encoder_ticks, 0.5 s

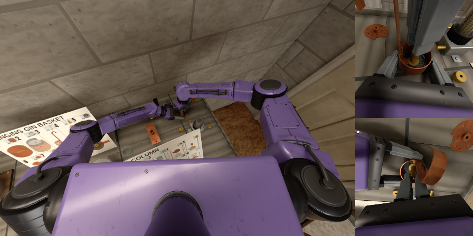R joints 78 22 72 87 -78 -80 -125, 476 -51 71, 0 0 -100, 61 -79 0, 12. L joints 47 28 90 73 -32 -31 90, 475 -41 23, 9 -88 -47, -100 -10 0, 66. Torso joints 825. Base. Head -2 66. Camera 111 -2 758, 41 -2 -91, -4 -100 0
2935,2294,2868,3039,1161,1138,621,12,2582,2367,3078,2878,1683,1690,3068,66,825,0,0,2048,2021,2794

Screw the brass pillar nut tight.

2935,2295,2867,3041,1159,1138,619,0,2581,2368,3079,2879,1684,1690,3067,60,825,0,0,2048,2021,2794
